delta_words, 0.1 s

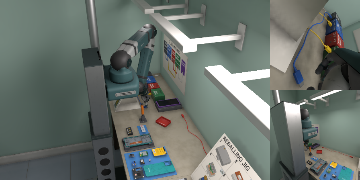R 62 1062 1542, 27 96 -9, 13 5 99, 20, tips 17 22 107, 17 71 108, 6 44 74. Base. Camera 1095, -1 52 85, 100 3 0

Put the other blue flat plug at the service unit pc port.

R left 9 down 5 away 3 tipaway 2 ccw 4 tipright 2 open 1t500499500i500500500m500500500 B500500500
